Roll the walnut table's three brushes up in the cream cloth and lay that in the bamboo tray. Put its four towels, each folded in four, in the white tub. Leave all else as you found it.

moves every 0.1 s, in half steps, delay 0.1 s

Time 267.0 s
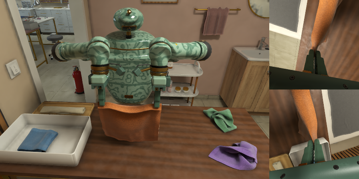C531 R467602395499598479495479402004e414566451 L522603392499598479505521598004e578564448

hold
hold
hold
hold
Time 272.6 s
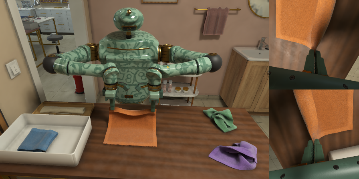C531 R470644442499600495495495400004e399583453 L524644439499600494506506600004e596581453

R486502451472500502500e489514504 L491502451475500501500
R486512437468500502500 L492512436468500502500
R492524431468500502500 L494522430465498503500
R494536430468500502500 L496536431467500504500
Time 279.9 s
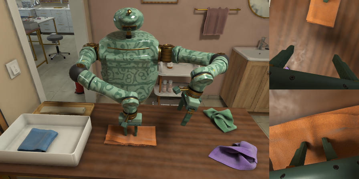C531 R495667416500600500400500506039e432592445 L554632410474597501506500600100e612586467

hold
hold
R500500500500500500493
hold
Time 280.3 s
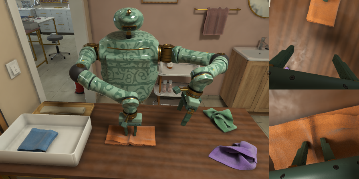C531 R495667416500600500400500506026e432592445 L554632411474597501506500600100e612586467

R500500500500500500497
hold
hold
R499500502500500500493
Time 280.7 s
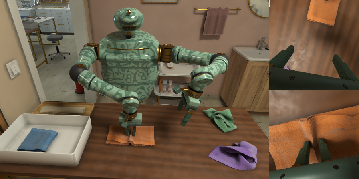C531 R495667416500600500400500506023e432592445 L554632411474597501506500600100e612586467

hold
hold
R500502500500500500493
hold
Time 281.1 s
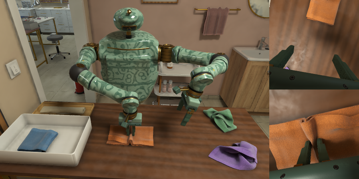C531 R495667416500600500400500506012e432591445 L554632411474597501506500600100e612586467

R499504502500500500497
hold
hold
R498504499500500500496
hold
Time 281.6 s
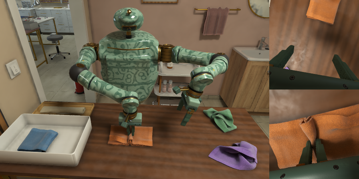C531 R495667416500600500400500506009e432592445 L554632411474597501506500600100e612586467

hold
hold
R497504501499500502497
R497504501499500502497
R500504500500500500497
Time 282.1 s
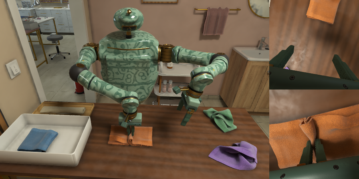C531 R495667416500600500400500506009e432591445 L554632411474597501506500600100e612586467

R500504500500500500497
R497504501500500500497
R497504501499500502497
R500504500499500502497
R500504500500500500497
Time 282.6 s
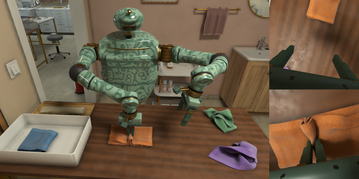C531 R495667416500600500400500506009e432591445 L554632411474597501506500600100e612586467

R497504501500500500497
hold
hold
hold
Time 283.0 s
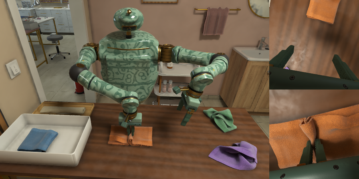C531 R495667416500600500400500506009e432591445 L554632411474597501506500600100e612586467

hold
R500504500
hold
R499502502
R499488502
R498472499
R500460500500500500497
R501456503
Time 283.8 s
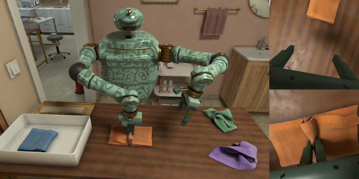C531 R495663416500600500400500506009e431588445 L554632410474597501506500600100e612586467

R499448502
R498442499
R497438501
R499436502
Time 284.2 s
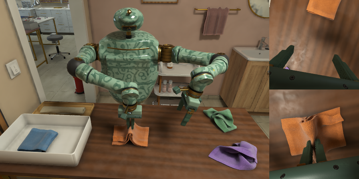C531 R495652416500600500400500506009e430581446 L554632410474597501506500600100e612586467

R500436500
R498438499
R486438497
R474436494
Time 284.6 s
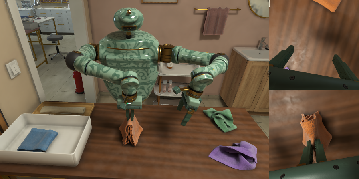C531 R494639416500600500400500506009e429573447 L554632410474597501506500600100e612586467

R468436493
R468438493
R479460497
R494484499
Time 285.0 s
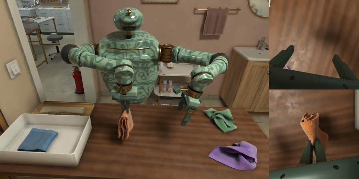C531 R488625414500600500400500506009e424567450 L554632410474597501506500600100e612586467

hold
hold
R499500502
hold
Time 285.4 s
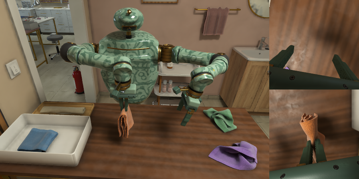C531 R488625414500600500400500506009e424566450 L554632410474597501506500600100e612586467

hold
R499500502
hold
hold
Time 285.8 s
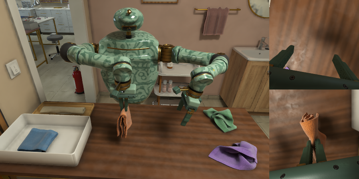C531 R487625414500600500400500506009e424567450 L554632410474597501506500600100e612586467

hold
hold
hold
hold
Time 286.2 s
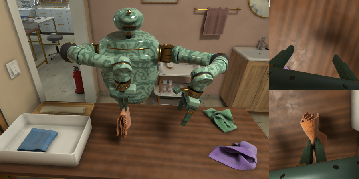C531 R487625414500600500400500506009e424567450 L554632410474597501506500600100e612586467

hold
hold
hold
hold
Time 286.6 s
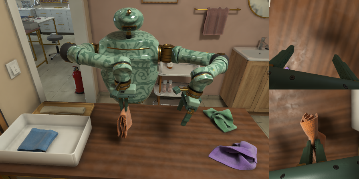C531 R487625414500600500400500506009e424567450 L554632410474597501506500600100e612586467

hold
hold
hold
R469484496
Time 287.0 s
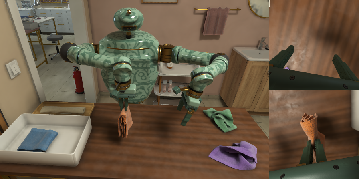C531 R487625414500600500400500506009e424567450 L554632410474597501506500600100e612586467

R436468489
R421460488
R423462489500498500500
R426462488
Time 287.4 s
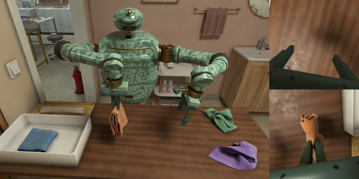C531 R475619412500600500400500506009e413564453 L554632410474597501506500600100e612586467

R425466485
R419478482
R414492480500500500500
R410498478499500497500
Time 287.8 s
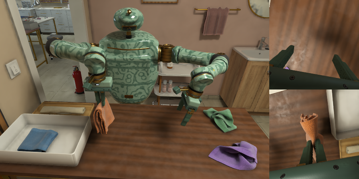C531 R458613408501600500400501505009e402563456 L554632411474597501506500600100e612586467

R410500478499500497500
R410500478499500497500
R417500479499500497497
R441510489500500496500
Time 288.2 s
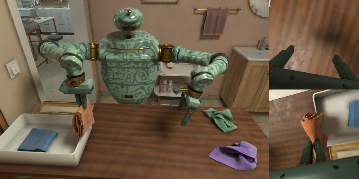C531 R439613403503600500400503505009e392567460 L554632410474597501506500600100e612586467

R466520497500500496500
R479524501498500495500
R483528503499500493500
R487536503499500493500
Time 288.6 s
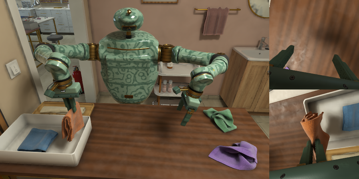C531 R431618401507600499400507505009e387572462 L554632410474597501506500600100e612586467

R496546503499500493500
R501552503499500493500
R502552501500500491497
R499552502500500491500
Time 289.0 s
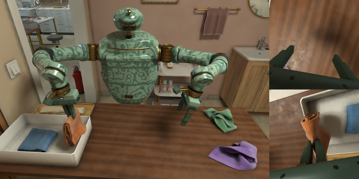C531 R431628402513599499401513505009e383579463 L554632410474597501506500600100e612586467

R499548502499502493500
R501530503498500495500
hold
hold
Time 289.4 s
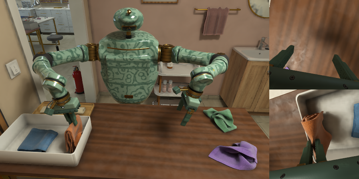C531 R430636402517599499402517505009e382583463 L554632410474597501506500600100e612586467

hold
R500498500
hold
hold
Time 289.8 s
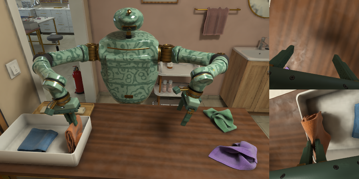C531 R430636402517599499402517505009e382583463 L554632410474597501506500600100e612586467

hold
hold
hold
R502498501
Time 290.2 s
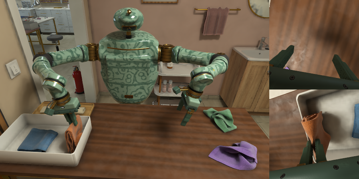C531 R430636402517599499402517505009e382583463 L554632410474597501506500600100e612586467

hold
hold
hold
hold
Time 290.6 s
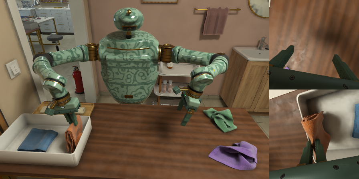C531 R431636402517599499402517505009e382583463 L554632410474597501506500600100e612586467

hold
hold
hold
hold
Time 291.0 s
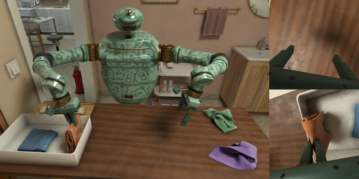C531 R431636402517599499402517505009e382583463 L554632410474597501506500600100e612586467

hold
hold
hold
hold
